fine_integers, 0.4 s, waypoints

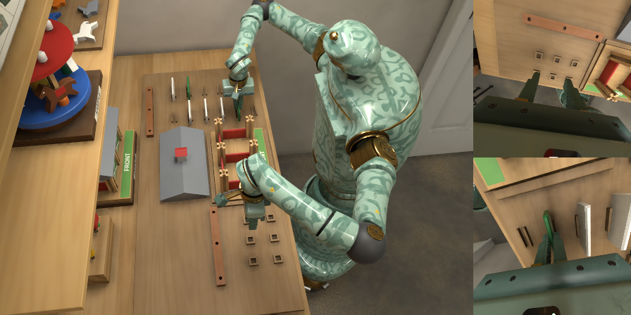R 412 -225 56, 0 0 -100, 100 -1 0, 7. L 442 338 205, 1 0 -100, -1 -100 0, 46. Base. Camera 540 874 1193, -7 -60 -80, -99 11 0
41243,-22524,5581,22242,22121,-29,678,44161,33831,20466,-31382,96,-108,4641,0,0,0

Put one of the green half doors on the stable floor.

41200,-22545,6770,22258,22137,17,0,44158,33828,20468,-31381,95,-108,4641,0,1,0
